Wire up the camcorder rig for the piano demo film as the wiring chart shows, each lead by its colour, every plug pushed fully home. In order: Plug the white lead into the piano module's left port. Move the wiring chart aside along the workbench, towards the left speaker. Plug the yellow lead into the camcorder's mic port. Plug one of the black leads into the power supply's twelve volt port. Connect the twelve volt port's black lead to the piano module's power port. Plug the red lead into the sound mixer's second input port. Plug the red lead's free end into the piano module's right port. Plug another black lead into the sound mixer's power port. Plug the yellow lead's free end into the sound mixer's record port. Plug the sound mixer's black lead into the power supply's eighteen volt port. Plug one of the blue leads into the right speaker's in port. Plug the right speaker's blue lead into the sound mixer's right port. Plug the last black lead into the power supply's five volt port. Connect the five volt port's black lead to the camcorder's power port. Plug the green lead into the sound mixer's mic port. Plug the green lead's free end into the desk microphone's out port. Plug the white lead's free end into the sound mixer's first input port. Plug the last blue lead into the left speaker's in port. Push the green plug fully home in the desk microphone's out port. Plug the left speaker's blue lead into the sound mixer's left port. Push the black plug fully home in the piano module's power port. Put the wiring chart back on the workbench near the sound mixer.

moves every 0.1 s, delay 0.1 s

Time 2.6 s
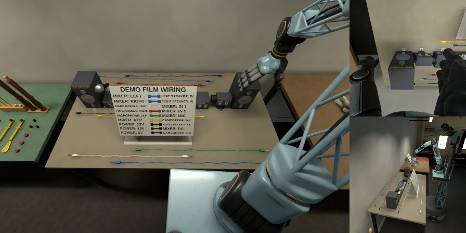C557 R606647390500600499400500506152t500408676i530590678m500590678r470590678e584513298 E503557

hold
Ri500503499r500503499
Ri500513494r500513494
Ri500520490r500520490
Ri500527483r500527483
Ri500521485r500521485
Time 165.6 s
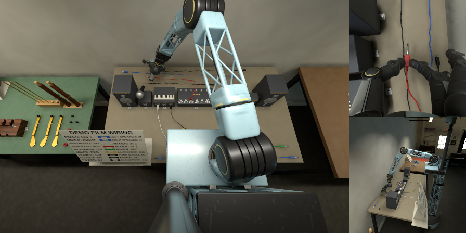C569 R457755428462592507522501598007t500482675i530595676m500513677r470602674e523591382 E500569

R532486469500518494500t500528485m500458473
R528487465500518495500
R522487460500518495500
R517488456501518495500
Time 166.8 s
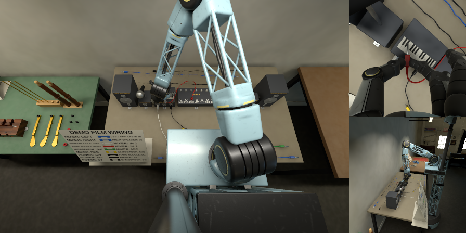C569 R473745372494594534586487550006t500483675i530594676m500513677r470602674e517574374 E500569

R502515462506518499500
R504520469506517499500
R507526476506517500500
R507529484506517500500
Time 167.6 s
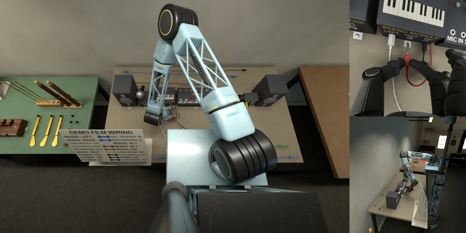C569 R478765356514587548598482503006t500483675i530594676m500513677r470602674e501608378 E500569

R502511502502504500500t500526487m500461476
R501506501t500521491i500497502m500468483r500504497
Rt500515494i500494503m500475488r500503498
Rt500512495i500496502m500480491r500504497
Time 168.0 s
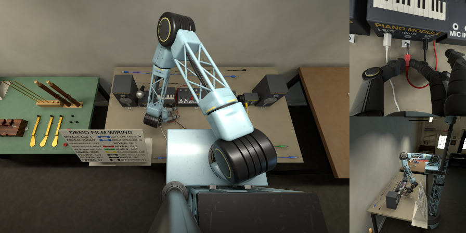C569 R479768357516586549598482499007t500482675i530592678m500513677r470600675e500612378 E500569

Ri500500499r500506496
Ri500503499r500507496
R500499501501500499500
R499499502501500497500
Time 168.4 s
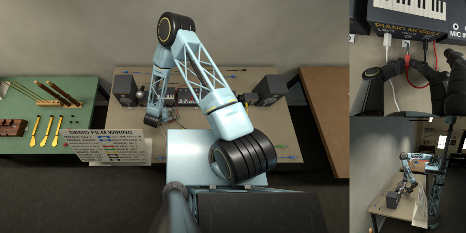C569 R479768357516586549598482499007t500482675i530593677m500513677r470603674e500612378 E500569

R498500503501500494500
R497500505501500491500i500501499r500502499
R497500506501500491500
R498499506501500493500t500515494m500478490
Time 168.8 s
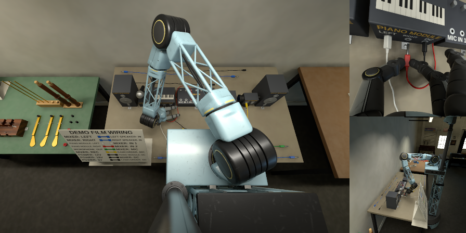C569 R478768359525583550596471499007t500482675i530594677m500513677r470607671e493612375 E500569

R500499507500500496500t500513495m500480491
R500500507500500498500
R500500507
R500500505
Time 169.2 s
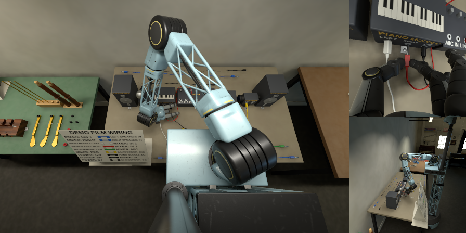C569 R478768362529581551594467499007t500482675i530594676m500513677r470606671e492612374 E500569

hold
R501500501
hold
hold
R500499500
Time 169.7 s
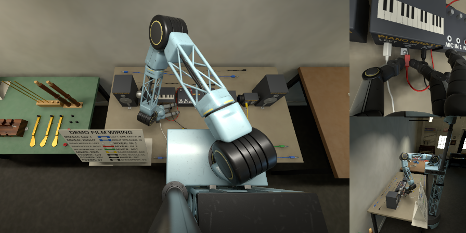C569 R478768363529581551594467499007t500482675i530594676m500513677r470606671e492612374 E500569

hold
hold
hold
R500499500
hold
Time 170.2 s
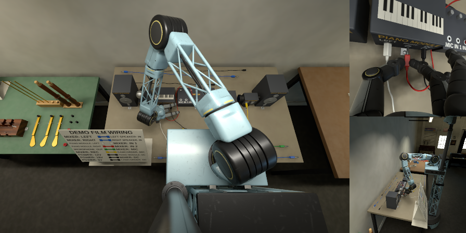C569 R478768363529581551594467499007t500482675i530594676m500513677r470606671e492611374 E500569

hold
hold
R500501502
R501502505
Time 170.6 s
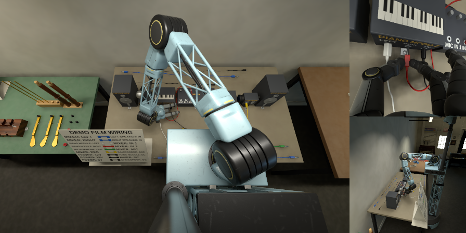C569 R478768363529581551594467499007t500482675i530594676m500513677r470606671e492612374 E500569

R501502507
R500500508t500515494m500478490
R500500507t500518492m500474487
Rt500521491m500470484
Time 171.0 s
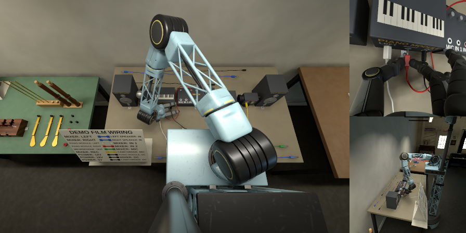C569 R478768366529581551594467499007t500482675i530594676m500513677r470606671e493611375 E500569

Rt500523489m500466481
Rt500526487m500462477
R500500502t500528485m500458474
R500500504
R500500507
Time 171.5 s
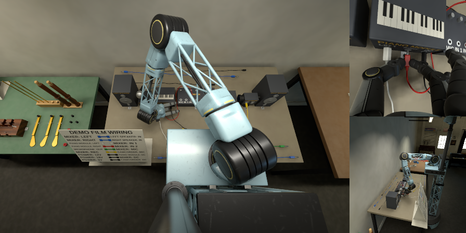C569 R478768366529581551594467500006t500483675i530594676m500513677r470606671e493611375 E500569

R501500510
R501500513
R501501515
R500503511
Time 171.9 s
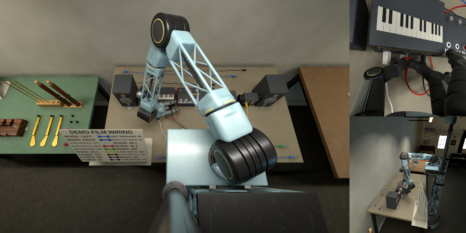C569 R478768369529581550594467499000t500489672i530595676m500508676r470606671e494610375 E500569

R500504510
hold
hold
hold
R500502505t500518491i500503499m500467479r500503498
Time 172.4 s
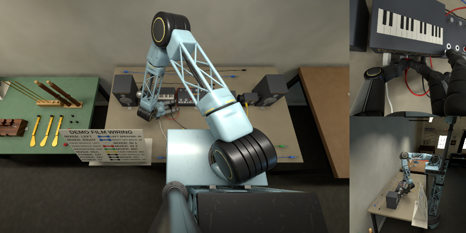C569 R478767369529582550594467500000t500489672i530595676m500508675r470606671e495610376 E500569

R501501502501500501500t500507497i500513493m500483491r500510493
R501502499501500504500t500493502i500520488m500504500r500516487
R502503495501500508500t500489504i500522486m500512503r500513489
R503504490501500513500t500487504i500518487m500514503r500509492
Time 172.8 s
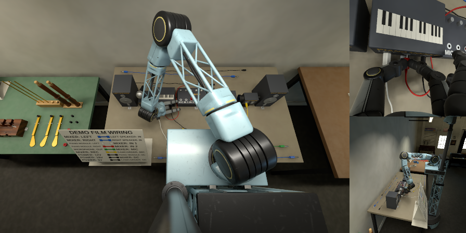C569 R478768368524583551596472500003t500486673i530614665m500512676r470616664e497609376 E500569

R504505486500500515500t500488504i500510492m500511503r500508493
R504504487500500514500t500492502i500505496m500504501
R503503490500500511500t500497501m500499500r500507494
R501501494500500506500t500502500r500503497
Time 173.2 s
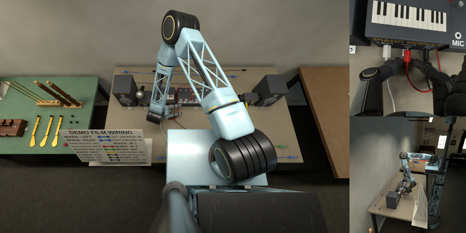C569 R479769363508586551600491499023t500474677i530625656m500521678r470621661e506612380 E500569

Rt500503499m500499500r500505496
hold
Rt500503499m500498500r500504496
Rt500506500m500494500
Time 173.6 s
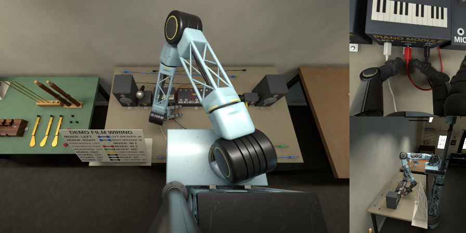C569 R479769362507586551600493499019t500477676i530625657m500520678r470623659e507613380 E500569

Rt500505500r500502498
Rt500505500m500494500
Rt500505500m500494500
Rt500501500m500494500
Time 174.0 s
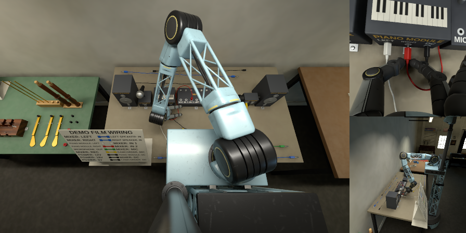C569 R479769362507586551600493500008t500482676i530625657m500514678r470621660e507613381 E500569

Rt500505498i500499501m500492497
Ri500497502m500493496r500501499
R500501501t500507498i500497503m500492496r500499500
R500501503i500497503m500492497
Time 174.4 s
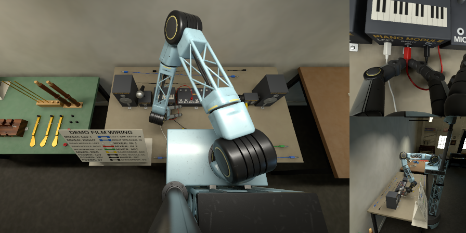C569 R479769362507586551600493500001t500485675i530622659m500510677r470619662e507613381 E500569

R500500506t500507498i500495504m500491497r500500499
R500500510i500497502m500489496r500502498
R500500513t500507497m500488495
R500500513t500508497i500503498m500487495r500504497
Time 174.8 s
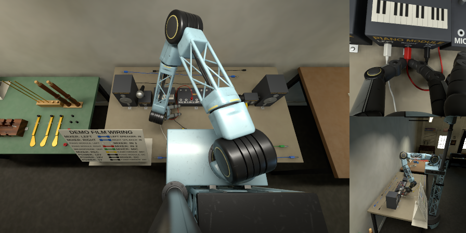C569 R479769364506586551600493500001t500486675i530614666m500510677r470614666e508612381 E500569

R500501512t500509497m500486494
hold
Rt500510496i500502498m500484493r500501499
Ri500501499m500483492
